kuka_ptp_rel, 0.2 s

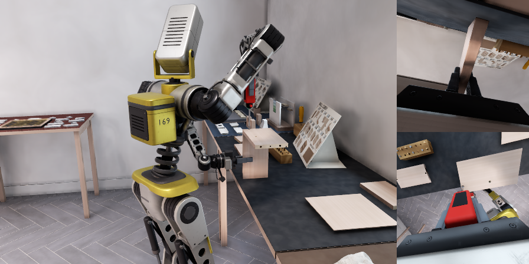R joints 136 11 -115 84 -43 84 90, 416 -17 1205, 1 1 -100, -50 -87 -1, 42. L joints 59 24 -126 102 -59 -74 -54, 418 -15 896, 84 -54 3, 54 84 0, 16. Torso joints 464. Base. Camera -685 -1105 1432, 58 77 -25, 80 -61 -3

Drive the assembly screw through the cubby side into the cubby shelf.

R: PTP_REL {A1 -0.10, A2 0.02, A3 -0.06, A4 0.11, A5 -0.09, A6 -0.16, A7 0.03}
R: GRIP(32.0)
L: GRIP(0.0)
